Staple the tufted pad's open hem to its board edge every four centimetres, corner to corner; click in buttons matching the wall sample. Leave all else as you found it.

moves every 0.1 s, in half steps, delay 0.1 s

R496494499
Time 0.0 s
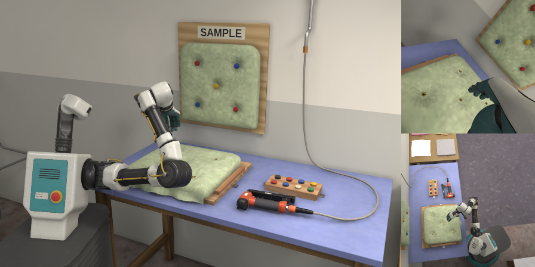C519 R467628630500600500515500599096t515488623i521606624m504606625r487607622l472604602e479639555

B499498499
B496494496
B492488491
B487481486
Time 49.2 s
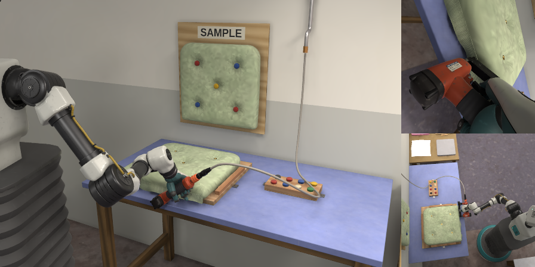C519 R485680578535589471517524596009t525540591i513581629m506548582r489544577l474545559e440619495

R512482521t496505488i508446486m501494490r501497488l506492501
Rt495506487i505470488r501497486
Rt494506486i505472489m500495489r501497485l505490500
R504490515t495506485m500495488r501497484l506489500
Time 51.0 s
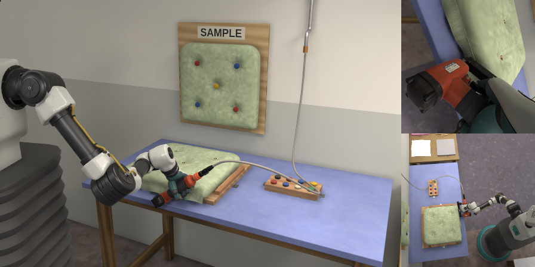C519 R486679579534589471516525596024t525540590i524612622m506546583r489544577l475545560e441619496

Ri489511492
Ri488507494
hold
R500486513i493505496
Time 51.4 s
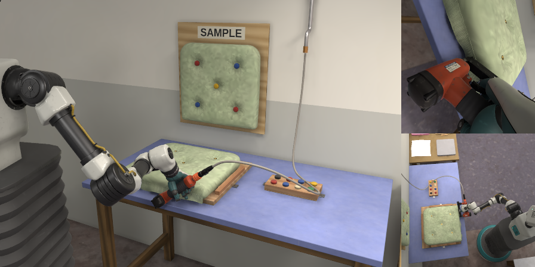C519 R486680578535589471515525595027t524540590i515617618m506547583r489544577l474545559e441619496

R493490502i495504497
R480496483
R466502462i506503499
R464504455i512500501
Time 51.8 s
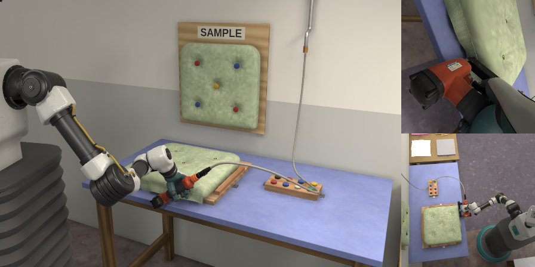C519 R483680576535589470519524595028t525541590i510621615m506547583r489543577l475543560e439618491

R468502459i512497503
R480496477i510493505
Ri504493505
R496492502502500501500t494506490i497493504
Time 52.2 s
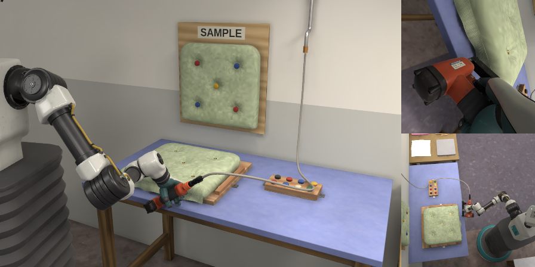C519 R478682569534589470522523595026t525541589i524618618m506546583r489543577l475543560e438616485

hold
hold
hold
hold
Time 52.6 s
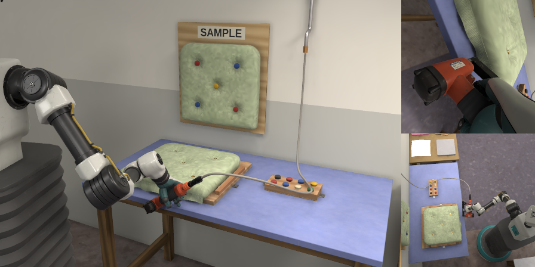C519 R479682569534589470522524595025t525541590i520615620m506546583r489543577l475542560e438616485

hold
hold
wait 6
R487492510
R476492525503502502500
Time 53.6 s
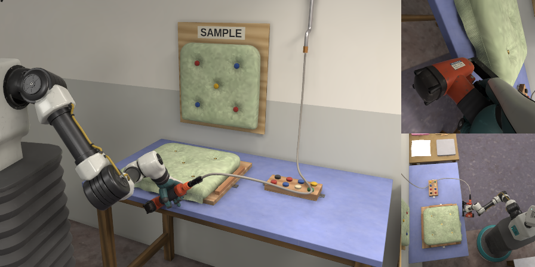C519 R478682569534589470522524595024t525541590i519614620m506546583r489543577l475542560e438617485

R461490546506504502500
R456490559508504503500
R474488561
R504486551
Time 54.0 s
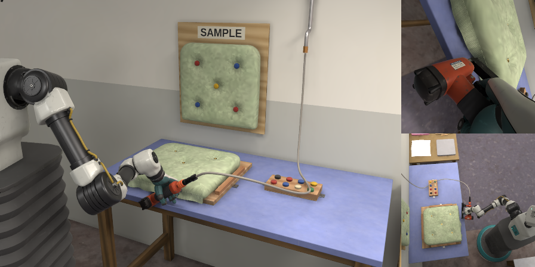C519 R471682578531591472523521595024t525541590i519614620m506546583r489543577l475542560e428626494

R521484538502502501500
R522482531503504500500
R517480528
Ri495510494
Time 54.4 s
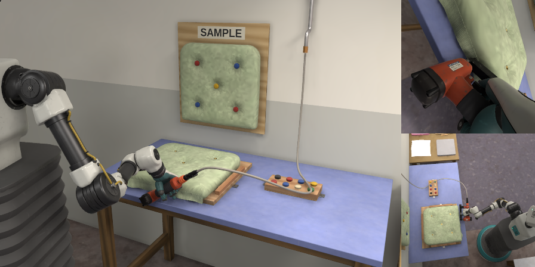C519 R474681582532591472521522595024t525540590i520614621m506545583r489543577l475544560e430626498

Ri491514490
Ri490514489
Ri494510491
hold
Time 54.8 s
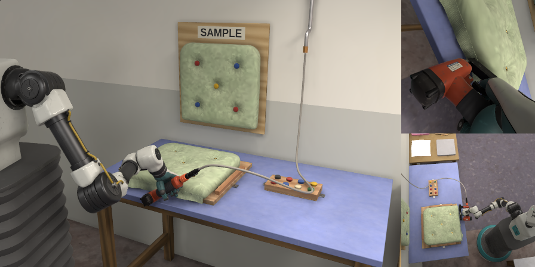C519 R474681582532591473519522596028t525540590i513622615m506545583r489543577l475544560e430626498

R506484525t498503491i499491505m501498492r501495489l502496499
R510480527t496504489i503439513m501498491r501497491
R513476530t496504488i509410501m501498490r501497490l503496500
R510480527t495505486i509422494m501498489r501497488l503494500
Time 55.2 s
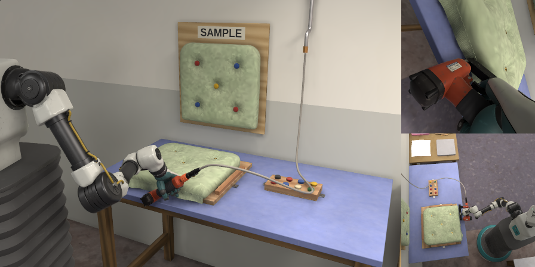C519 R475680583532591473519521596014t524540591i512592627m506545583r489544578l475546560e431626499

Rt496505485m500498488r502497487l503492500
Rt497505484i505473489m500498487r502497485l503491500
Rt495506483m500498486r502497484l503490500
Rt497505482i505475490m501498485r502497483l503489500
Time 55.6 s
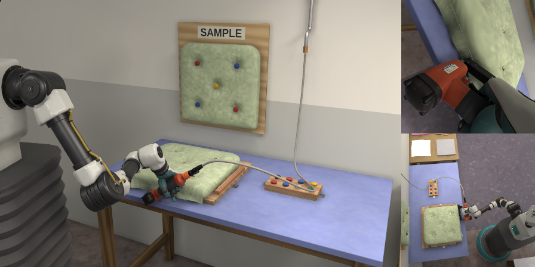C519 R476679584532591473520521596000t524540590i516557627m506546583r490544577l476547560e432626499

Rt496505481i505475490m501498484r501497482l503488500
R502486521503512500500t495506479i505475491m501498483r501497481l503487500
R502486521t494508488i503480493m500498485r501498478l503485501
R502486521i498513502
Ri498516501
Ri498515501
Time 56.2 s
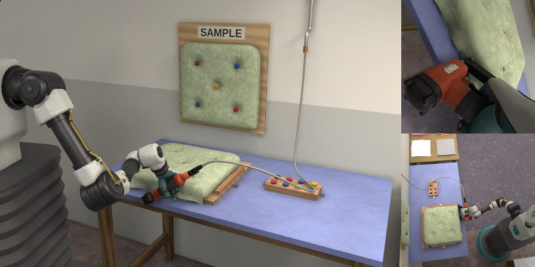C519 R476680584532591473519522596001t524540591i514566628m506546583r489544578l476546560e432626499

Ri499516499
Ri506517499
Ri508519498
Ri509519496
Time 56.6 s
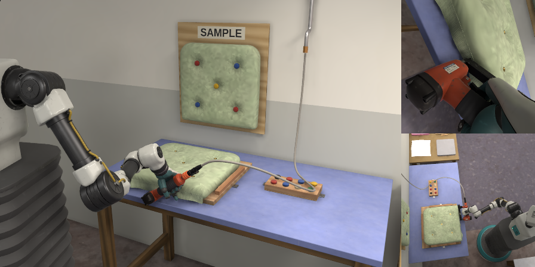C519 R476680584532591473519522596014t524540591i515591628m505546583r489543578l476546560e432626499

Ri508516495
Ri503515494
hold
hold
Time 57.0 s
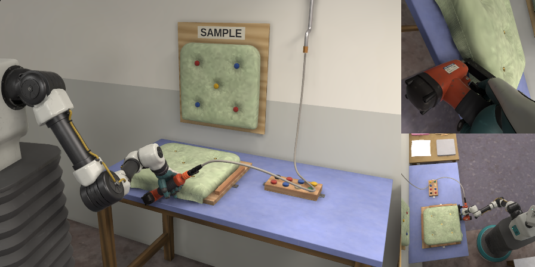C519 R476680584532591473519522596023t524540591i523610622m505546583r489544578l476546560e432625499

R496490512i489513492
R487494500
R474500478i489512491
R464502461i495512490
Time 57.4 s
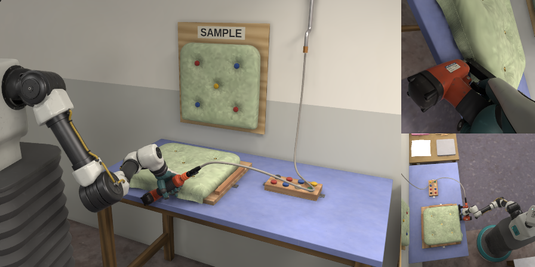C519 R474680582532591473520522596028t524540590i513620617m505546583r489543577l475544559e430626496

R468502456503508500500i498512491
R479500462t494506489i502508494
R490496480502500501500
R495494494i510494505
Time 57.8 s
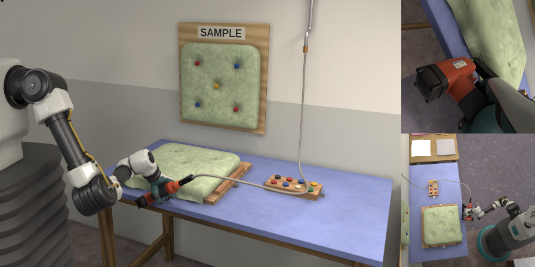C519 R469682575532591473523521595030t525541589i510626612m505547582r489543577l474542560e428624488

Ri512489508
Ri511489508
Ri508492505
Ri502499501
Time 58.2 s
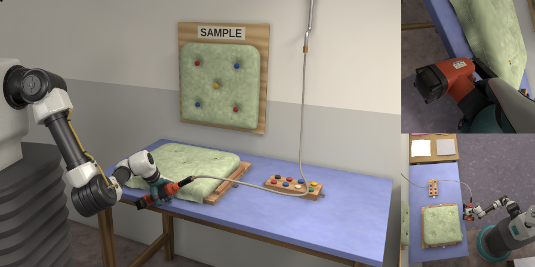C519 R469682574531591473523521595025t525541589i521616619m505546583r489543577l474542560e429624488

R491490506i495504497
R484490515501500498500
R473488532500500497500
R462488551497498498500
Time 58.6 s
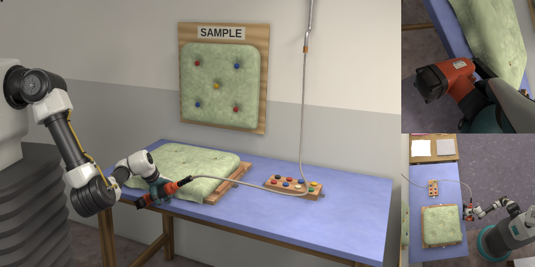C519 R468682576532591473523521595026t525541589i517618618m505546583r489543577l474542560e424627491

R470486560
R494486555
R516484542501502498500
R523482530
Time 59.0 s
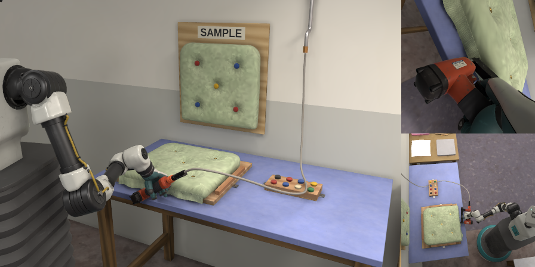C519 R464681586533590471522523595027t524541589i516619618m505546583r489543577l474542560e418632502

R520480530503506500500i498507495
Ri496510493
Ri495512491
Ri497511491
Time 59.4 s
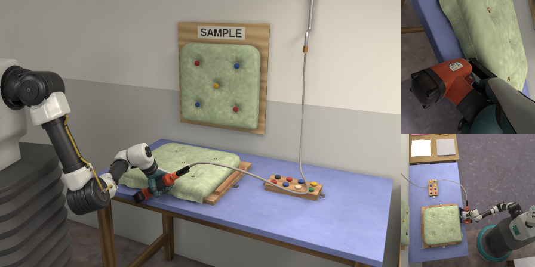C519 R466680586534590472519523595029t524540590i514622616m505546583r489544577l474543559e421632504

Ri498510492
Ri500509493
hold
hold
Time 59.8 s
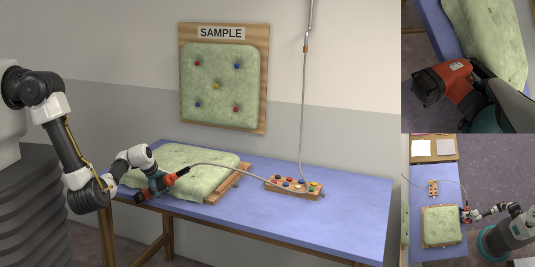C519 R466681587534590472518523596029t524540590i514623615m505546583r489544577l474543559e421632503

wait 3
R508480529t498503490i500448514m501497491r501497491l504495501
R512476531t498504489i507405501m501497490r501496489
Rt496505488m501497488r500496488l505494502
Rt495505486i508446486r500496487l505492501
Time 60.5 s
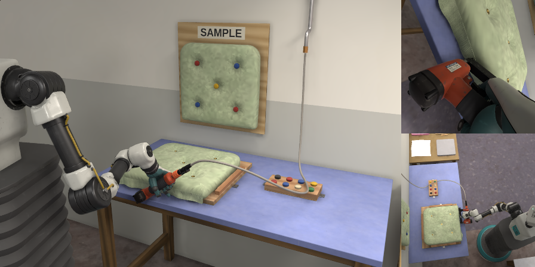C519 R467679588534590472518523596000t525540591i515564628m506546583r490544578l475545560e422631505

Rt495506484m501498486r500497485l505491500
Rt495506483m501498485r500497484l505490500
Rt494506482m501498484r500497483l505489500
Rt495506481m501498483r500497482l506488500
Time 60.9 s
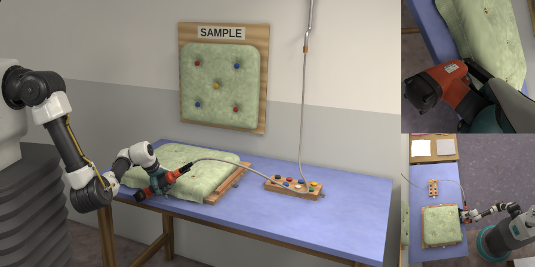C519 R467679588534590472519523596000t525539590i515559627m506545583r489544578l475546560e422631505

R504488518t494506480m501498482r500497481
Rt493508488i503481494r500497480l506487500
Ri498514502
Ri497519501
Ri498517501
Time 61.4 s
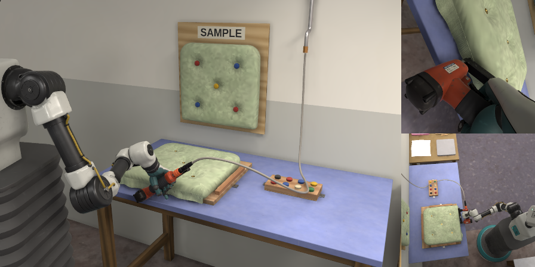C519 R467679588534590472518523596004t524540591i514570629m506546583r489544578l475546560e422631505

Ri499515500
Ri506515499
Ri508516498
Ri509519496
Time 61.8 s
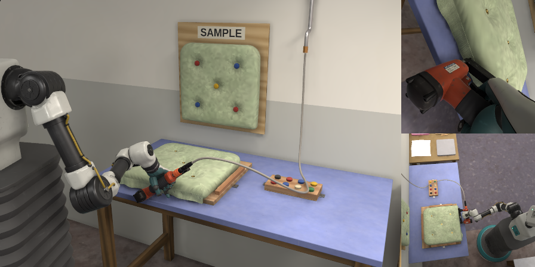C519 R467679588534590472518523596014t524540591i517592627m506546583r489544578l475546560e422631505

Ri508518495r501497480
Ri503518494
hold
Ri489516491
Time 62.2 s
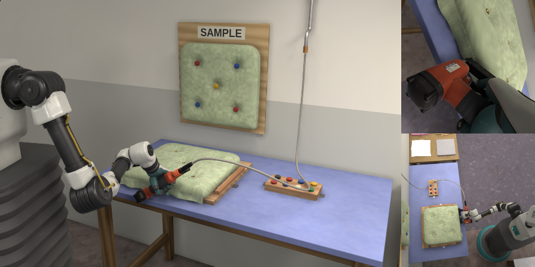C519 R467679588534590472518523596025t524540591i523614621m506546583r489544578l475545560e422631505

Ri489511492
Ri492507495
R501486518i493507494
R496488509i495510493
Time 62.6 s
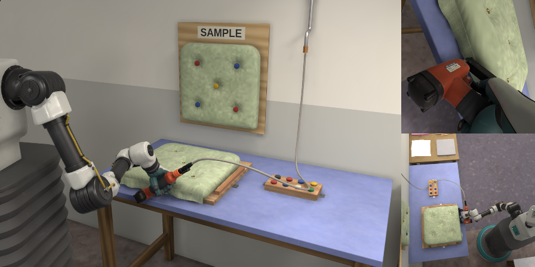C519 R467679588534590472518524596028t524540590i514619617m506546583r489544577l475545559e422631505

R484494495i497512491
R472500474
R463502460506510499500i509503499
R467500458i512498503
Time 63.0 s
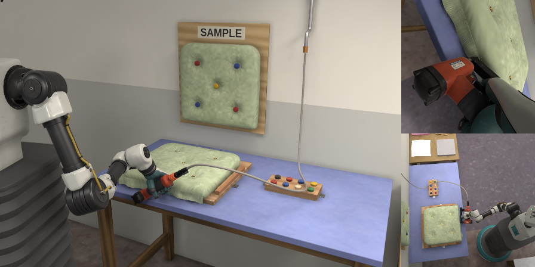C519 R463681583534590471522523595029t524541589i512624614m506548582r489544577l474543559e418632499

R480498467503502500500t493506490i512493506
R492494484502500501500i508493505
Ri501492505
Ri494492504
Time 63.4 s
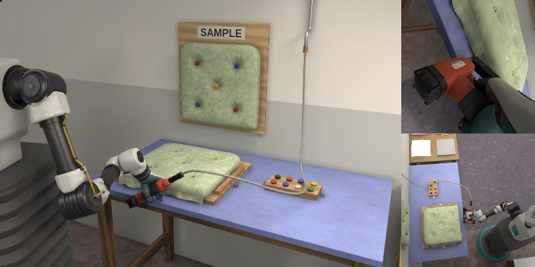C519 R461682578533590472522522595027t524541589i523618618m506547582r489544577l474543559e417631494

hold
R496492502
hold
hold
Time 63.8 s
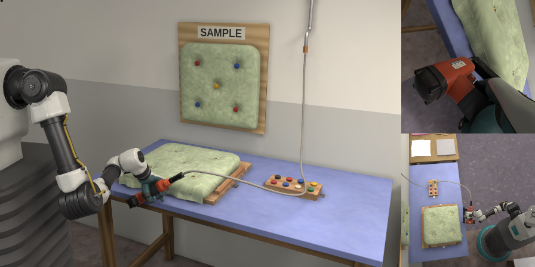C519 R461682579533590471522522595025t524541589i517615620m506547582r489543577l474543560e417631494

hold
hold
R489492512
R478490523500502500500
R465488544500504500500
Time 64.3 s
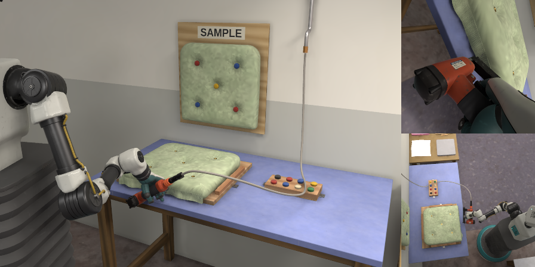C519 R460682580533590471522522595025t524541589i517614620m506547582r489543577l474543560e414632496

R462486557500506500500
R482486557
R508484546
R522484534501502498500
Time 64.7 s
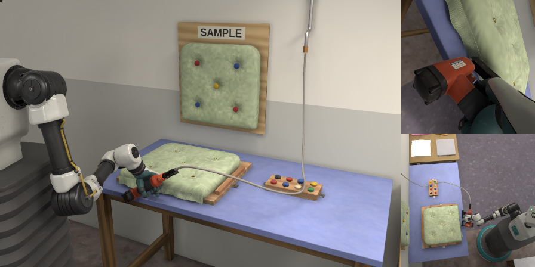C519 R455681590532590469525523594025t524541589i517614620m506547582r489543577l474543560e408636508

R521480528503504500500
R517480528
R511484526
Ri497513492
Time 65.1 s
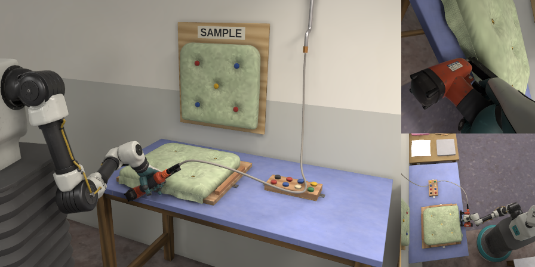C519 R458680591533589470522524595025t524540590i517614620m506547583r489544577l475544559e410636510

Ri496515490
R505488524504514498500i495514490
R505486524i497511491
Ri498509493
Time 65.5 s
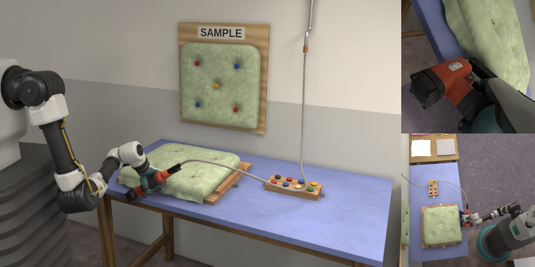C519 R458680591533590471521524595029t524540590i514623615m506547583r489544577l475544559e411635509

Ri499508494
hold
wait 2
R508480529t498504493i500460513m501497492r501496489l502496500
R512476531t497504492i505412504m501497491r501496487l503495500
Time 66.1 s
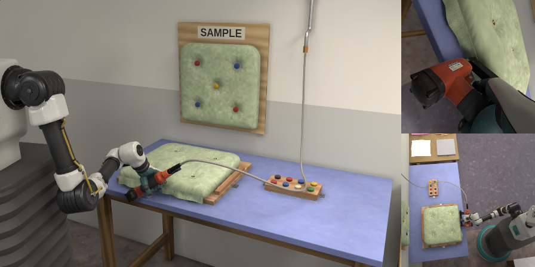C519 R458680591534589470520524595029t524540590i514622615m506547583r489544577l475544559e411635510

R513478530t497504490i507409498m501497490r501496486
Rt497505488i505438487m501497489r502496485l503493501
Rt497506487i502468489m500497488r502496484l503492501
Rt496506485i505470489m500497487r501496482l503490501
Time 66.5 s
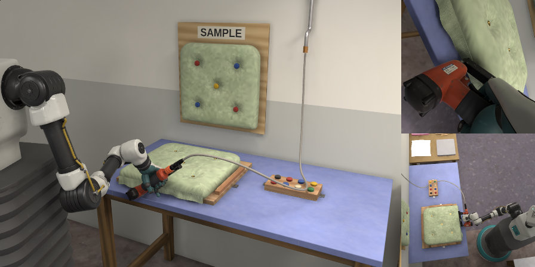C519 R459679593533590471521523595000t524539591i516560628m506546583r489544578l475547560e412635511

Rt496506484m500497486r501497481l503489501
Rt496507483m500497485r501497480l503488501
Rt496507482m501497484r501497479l504488501
Rt495508488i500497499
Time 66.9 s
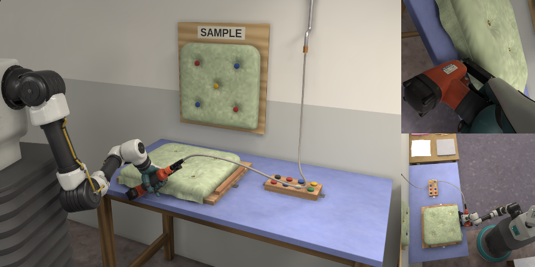C519 R459679593533590471521523595000t524539591i516556627m506546583r490544578l475547560e412635511

Ri498515502l504488501
Ri497519502
Ri498519501
Ri501518499
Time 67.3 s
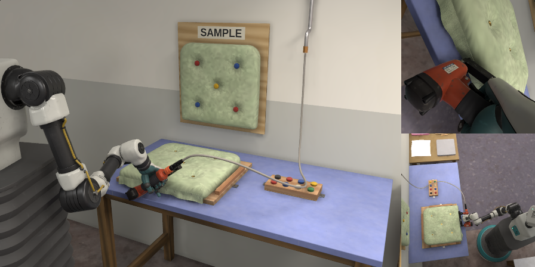C519 R459679592533590470521524595006t524540591i513575629m506546583r489544578l475547560e412635511

Ri506516499
Ri508515498
Ri509515497
Ri506515496
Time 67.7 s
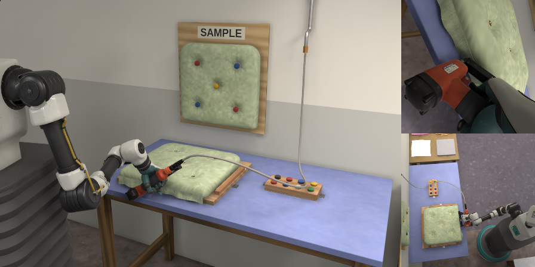C519 R459679592533590470521524595016t524540591i519594627m506546583r489544578l475546560e412635511

Ri500514496
hold
hold
R497490510
